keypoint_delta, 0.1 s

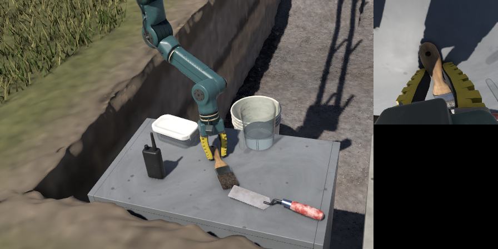R -18 928 1119, 6 97 -25, 97 0 23, 24. Base. Camera 938, -7 57 82, 99 13 0

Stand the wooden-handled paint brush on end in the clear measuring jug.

R499488501521500506485500496
